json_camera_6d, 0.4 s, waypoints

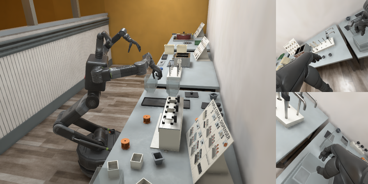R 176 -132 2002, -7 90 43, 99 13 -11, 23, tips 15 28 124, 23 66 125, 6 66 125, -10 40 66, -22 39 59. L -40 -429 2213, 4 92 40, -99 7 -7, 96, tips 15 12 123, 21 -106 124, 4 -106 125, -13 -107 122, -28 -104 102. Base. Camera 831, -4 -92 -40
{"right": {"position": [0.176, -0.132, 2.002], "rotation": [0.155, -0.412, 0.898, 0.985, 0.133, -0.109], "gripper": 0.023, "thumb": [0.015, 0.028, 0.124], "index": [0.023, 0.066, 0.125], "middle": [0.006, 0.066, 0.125], "ring": [-0.010, 0.040, 0.066], "little": [-0.022, 0.039, 0.059]}, "left": {"position": [-0.040, -0.429, 2.213], "rotation": [0.095, 0.391, -0.915, -0.995, 0.074, -0.071], "gripper": 0.096, "thumb": [0.015, 0.012, 0.123], "index": [0.021, -0.106, 0.124], "middle": [0.004, -0.106, 0.125], "ring": [-0.013, -0.107, 0.122], "little": [-0.028, -0.104, 0.102]}, "base": [0.000, 0.000, 0.000]}

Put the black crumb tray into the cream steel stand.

{"right": {"position": [0.169, -0.169, 1.954], "rotation": [0.155, -0.413, 0.897, 0.985, 0.133, -0.109], "gripper": 0.023, "thumb": [0.015, 0.027, 0.124], "index": [0.023, 0.066, 0.125], "middle": [0.006, 0.066, 0.125], "ring": [-0.010, 0.040, 0.066], "little": [-0.022, 0.040, 0.059]}, "left": {"position": [-0.040, -0.429, 2.213], "rotation": [0.095, 0.392, -0.915, -0.995, 0.075, -0.071], "gripper": 0.096, "thumb": [0.015, 0.012, 0.123], "index": [0.021, -0.106, 0.124], "middle": [0.004, -0.106, 0.125], "ring": [-0.013, -0.107, 0.122], "little": [-0.028, -0.104, 0.102]}, "base": [0.000, 0.000, 0.000]}
